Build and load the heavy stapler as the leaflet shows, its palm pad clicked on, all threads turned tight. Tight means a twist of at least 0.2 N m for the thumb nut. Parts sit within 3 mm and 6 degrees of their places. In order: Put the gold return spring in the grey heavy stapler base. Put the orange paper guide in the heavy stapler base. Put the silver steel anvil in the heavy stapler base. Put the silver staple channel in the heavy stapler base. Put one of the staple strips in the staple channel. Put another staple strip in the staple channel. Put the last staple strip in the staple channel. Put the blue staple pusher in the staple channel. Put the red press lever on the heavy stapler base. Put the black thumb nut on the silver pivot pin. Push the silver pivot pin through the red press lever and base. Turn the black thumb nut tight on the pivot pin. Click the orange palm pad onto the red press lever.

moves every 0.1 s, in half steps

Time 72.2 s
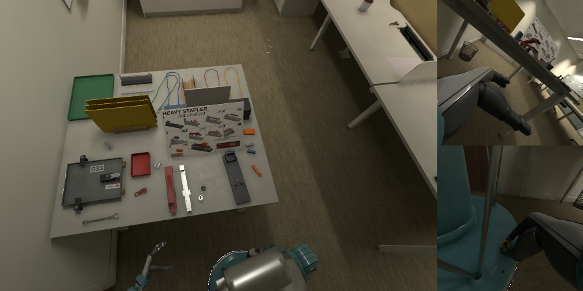C564 R569918223482587454406500535003t515534624i516559625m507544570e620813218 L441802238593514533534491407096t515512623i521394624m504394625e456803150

hold
Rm500500497
hold
Rm500500497
hold
R501498502m500500497
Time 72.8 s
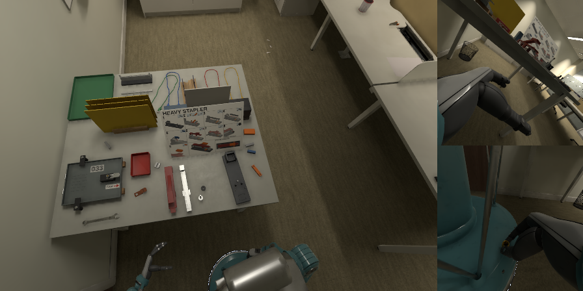C564 R569918223482587454406500535003t515534624i516559625m507544565e620813218 L441802238593514533534491407096t515512623i521394624m504394625e456803150

R502498504
R502496506
R502496506
R504496505
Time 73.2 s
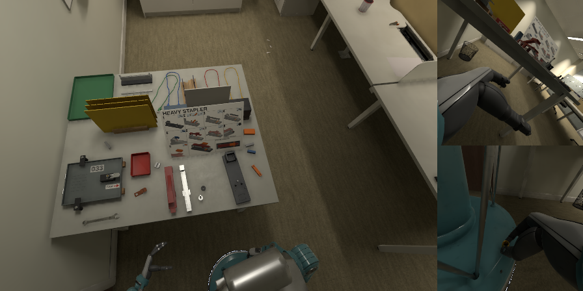C564 R569917224482587454407500535003t515534624i516559625m507544563e621813218 L441802238593514533534491407096t515512623i521394624m504394625e456803150

R502496506
R502496504
hold
hold
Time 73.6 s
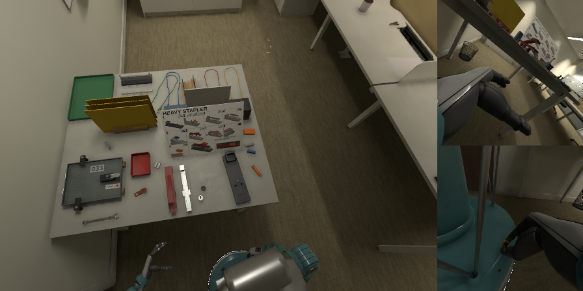C564 R570916225482587454406500535003t515534624i516559625m507544563e621813218 L441802238593514533534491407096t515512623i521394624m504394625e456803150

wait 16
R502496504
R503490507
R505482511
R505474517
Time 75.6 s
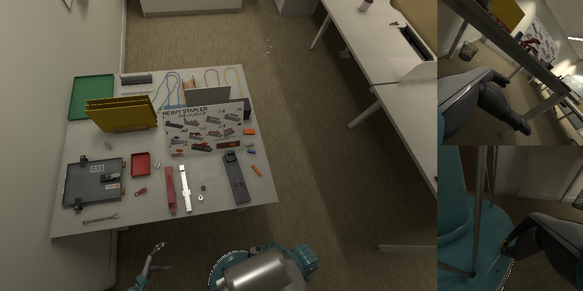C564 R570915226482587454406500535003t515534624i516559625m507544563e624812218 L441802238593514533534491407096t515512623i521394624m504394625e456803150

R507470521
R508466523
R510460528
R513452531
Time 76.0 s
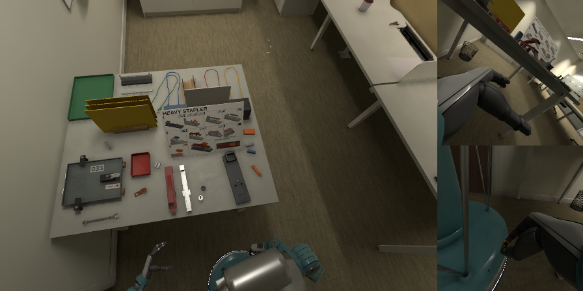C564 R572907232483587454406500535003t515534624i516559625m507544563e631808218 L441802238593514533534491407096t515512623i521394624m504394625e456803150

R514446538
R515442544
R515440546t502512496i501490497m500501500
R517438545
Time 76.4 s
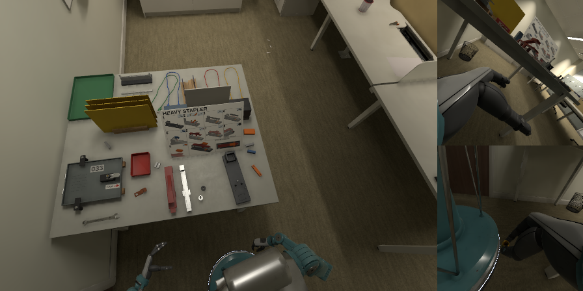C564 R575896240483587454406500535003t515534624i516559625m507544563e640802221 L441802238593514533534491407096t515512623i521394624m504394625e456803150

R516438543
R515438546
R515438544
R515438544
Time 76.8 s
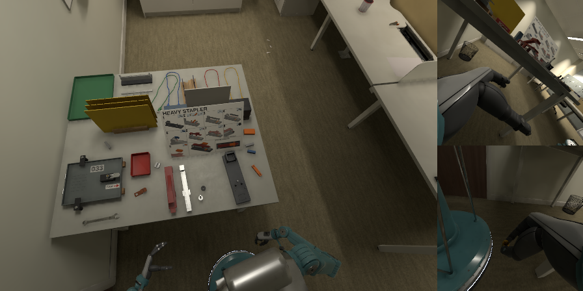C564 R579881250483587454406500535003t516535624i516560625m507545563e648796226 L441802238593514533534491407096t515512623i521394624m504394625e456803150

R515438544
R511436541
R511434541
R510434539t501510497i502488496
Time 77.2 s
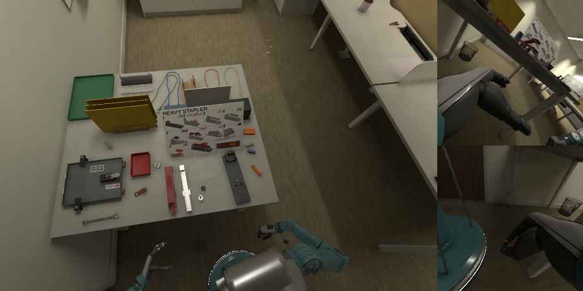C564 R582867259483587454406500535003t516535624i516560625m507545563e655789231 L441802238593514533534491407096t515512623i521394624m504394625e456803150

R510434539
R509434540
R509434540
R509436540
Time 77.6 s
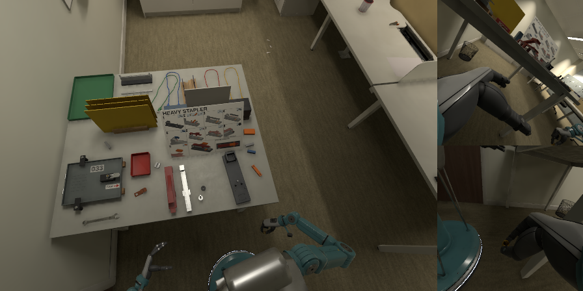C564 R584852268483587454406500535003t516534624i516560625m507545563e660782237 L441802238593514533534491407096t515512623i521394624m504394625e456803150

R509438540
R509444535
R507458525e511476519
R505472515e506482515
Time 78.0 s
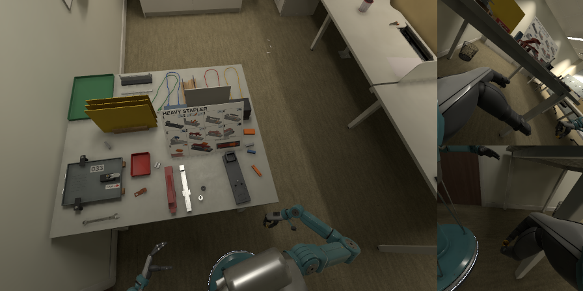C564 R586841275483587454406500535003t516534624i516560625m507545563e663776242 L441802238593514533534491407096t515512623i521394624m504394625e456803150

R501488508
R501496502
hold
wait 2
R500496500 L500494500
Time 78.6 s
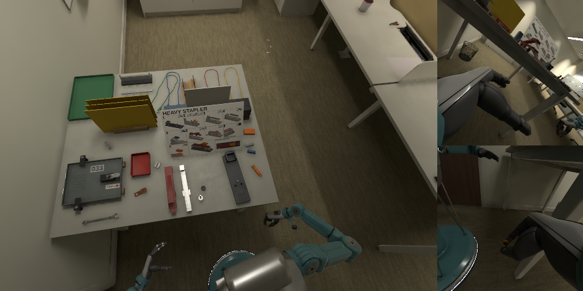C564 R586839276482587454406500535003t516534624i516560625m507545563e663774243 L441802238593514533534491407096t515512623i521394624m504394625e456803150

R500488500e498496494 L500486500501500502500e499490498
R500480500e497490493 L500478500e499480498
R500472500501500502500e497482493 L501470497e499472498
R500464500e499476494 L500464500e499468498
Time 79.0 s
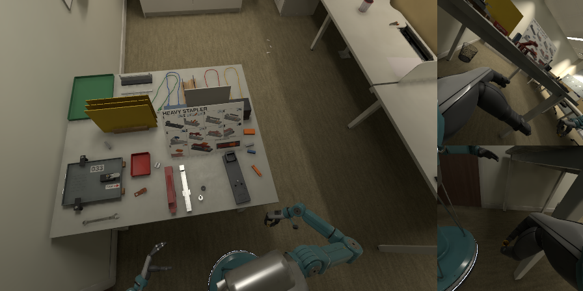C564 R586835276482587454406499535003t516534624i516560625m507545563e663772242 L441798237593515533534492407096t515512623i521394624m504394625e456799149

R500456500e499470494 L500456500e497464499
R500450500e502466495 L500450500e497460497
R500448500e502464495 L500450500e496460495
R500456500e501466497 L500456500e497462497
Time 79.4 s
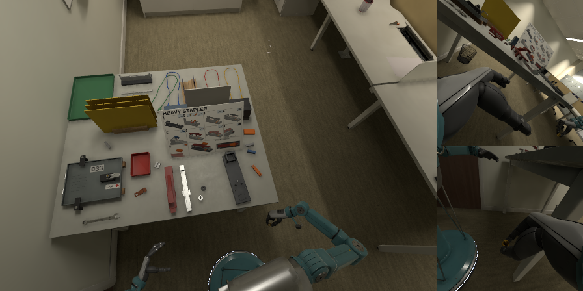C564 R586824276482587454406499535003t516534624i516560625m507545563e663765241 L441787237593515533535492407096t515512623i521394624m504394625e455791149

R500460500e499468498 L500460500e499462498
R500456500e500466496 L500458500e499460498
R500456500e500464496 L499456498e499460498
R500460500t500510497i502488496e498466496 L499460498e499460498
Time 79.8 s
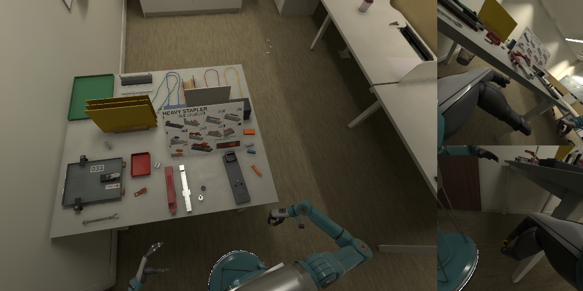C564 R586815276482587454406499535003t516534624i516560625m507545563e663758240 L441778237593515533535492407096t515512623i521394624m504394625e454782148

R500460500e498466496 L500460500e499460498
R500456500e498464496 L500456500e499460498
R500458500e498466496 L500458500e499460498
R500458500e498466496 L500458500e499460498
